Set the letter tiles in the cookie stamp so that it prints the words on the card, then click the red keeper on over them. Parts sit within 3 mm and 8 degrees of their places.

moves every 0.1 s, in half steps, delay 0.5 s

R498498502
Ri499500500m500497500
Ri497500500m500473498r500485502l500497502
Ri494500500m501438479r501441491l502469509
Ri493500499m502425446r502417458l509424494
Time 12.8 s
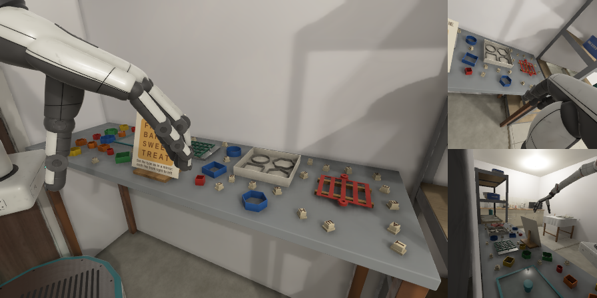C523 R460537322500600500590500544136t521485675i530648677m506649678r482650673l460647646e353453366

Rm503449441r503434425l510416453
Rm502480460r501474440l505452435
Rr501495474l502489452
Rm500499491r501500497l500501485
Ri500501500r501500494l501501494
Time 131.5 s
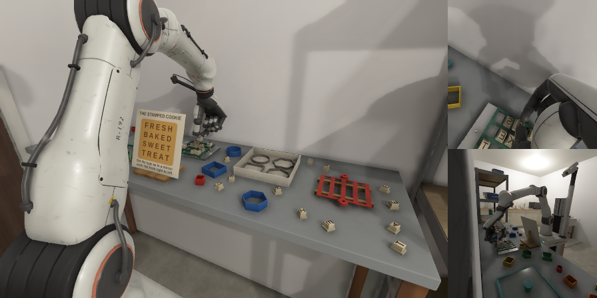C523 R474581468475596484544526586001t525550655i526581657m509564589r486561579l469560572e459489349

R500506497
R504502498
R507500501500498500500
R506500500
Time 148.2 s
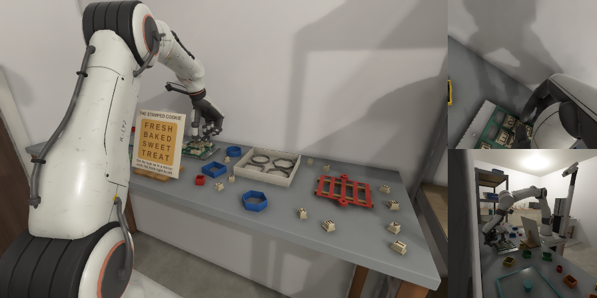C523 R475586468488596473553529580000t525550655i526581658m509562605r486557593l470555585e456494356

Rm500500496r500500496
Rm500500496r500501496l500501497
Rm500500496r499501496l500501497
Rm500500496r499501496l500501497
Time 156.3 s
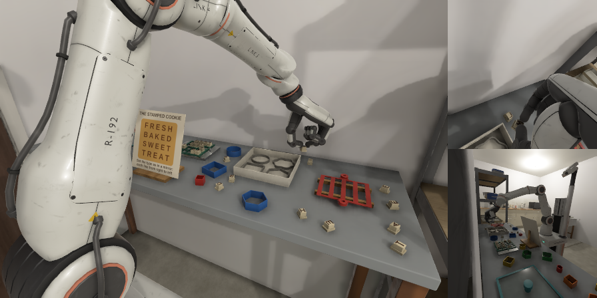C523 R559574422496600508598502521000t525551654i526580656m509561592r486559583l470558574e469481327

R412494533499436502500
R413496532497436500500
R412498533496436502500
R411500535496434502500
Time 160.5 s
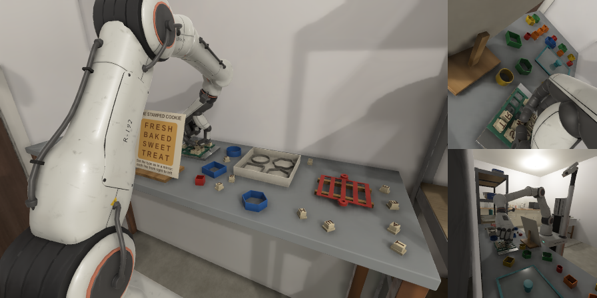C523 R472585455516599503408514536000t525551654i526580656m509563589r486560580l469559572e464491350

hold
R501498498
hold
Rt500506497i501495498
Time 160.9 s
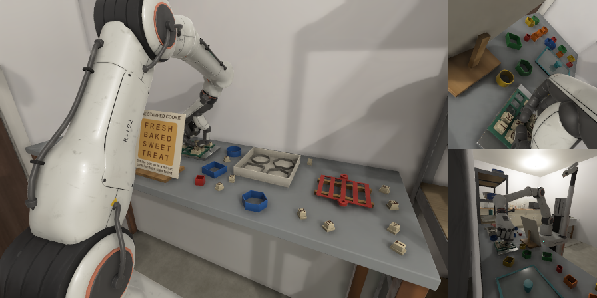C523 R471586455511599502407510536000t525551654i526580656m509563589r486560580l469559572e466493352

R500498497500502500500t500502499i500498499
Rt500499500i500501500
R501500498500502500500t500498500
R501496498500502500500t500499500
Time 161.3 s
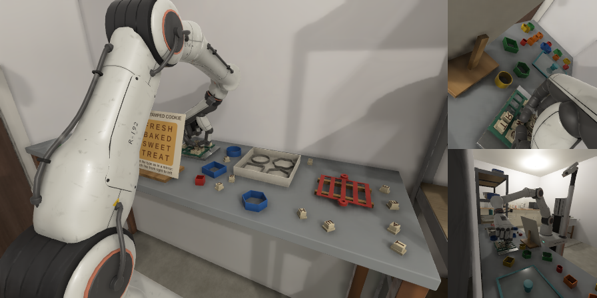C523 R472586455506600502407505536000t525551654i526580656m509563589r486560580l469559572e467494352

R501476498500500500500t500496500i499505500m500499506r500500504l500498504
R508456494i499506500m500498510r500498505
R536454478500514500500m500498510r501496506l501496505
R568464463500532500500m500500507r500498507l501498506
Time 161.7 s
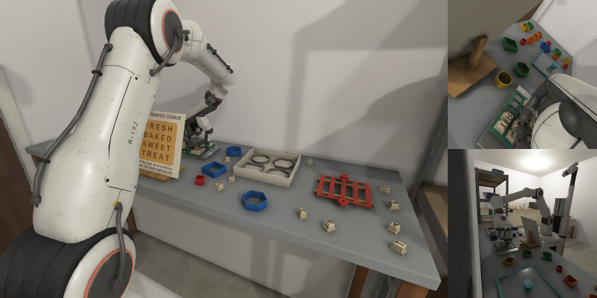C523 R471586455506600502407505536000t525550654i526581656m509563589r486560580l469559572e467493352

R589472450500540503500m500501505r500499506l501499505
R598482446500540503500m500500503r500501505l501501504
R602488444500540500500m499500503r500500503l501500503
R602492444500538500500r500500503
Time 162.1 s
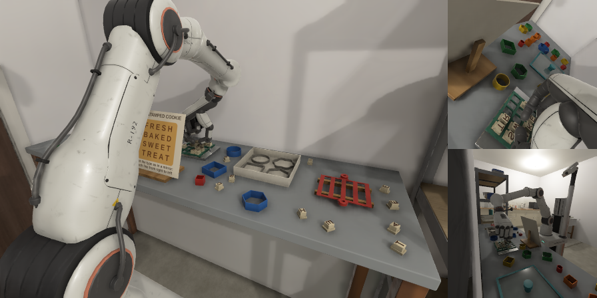C523 R473580454507600501408506538006t525547654i525586656m509561597r486559584l469557576e467491349

R602492444500538500500l500500502
R604494441500538500500
R602494444500536500500
R603496443498536499500
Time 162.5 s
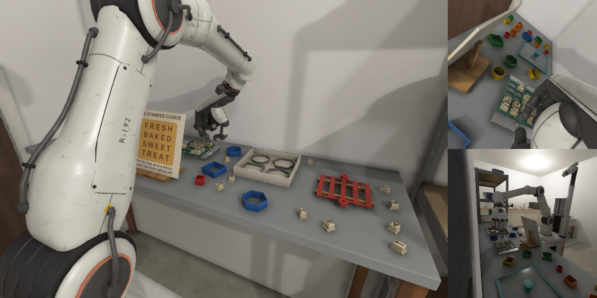C523 R493575443505600500423504563007t525546654i525587657m509561604r486557592l470556582e470485337

R603498443498536499500
R602498444498534499500
R602498444501534498500
R602498444501536498500
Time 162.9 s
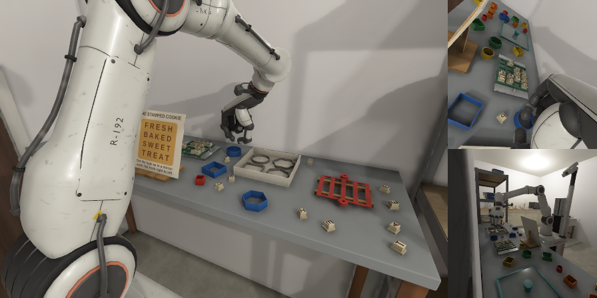C523 R515574431503600499444503583007t525546654i525588657m508561605r486557594l470555585e473483329

R603500443498538499500
R602500444498536499500
R602500444500536497500
R603500443501538496500
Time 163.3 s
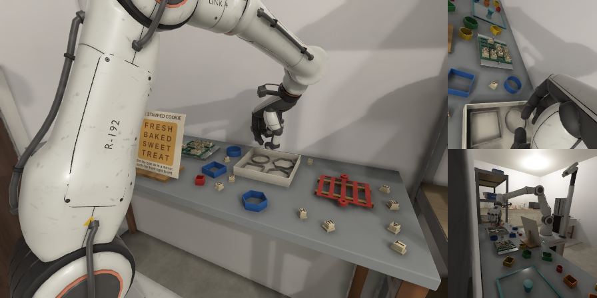C523 R537574419502600498468502595007t525546654i525588657m508561605r486557594l470555585e477482324

R600502446500540497500
R599504447501540498500
R600504446501542498500
R600506446500544497500
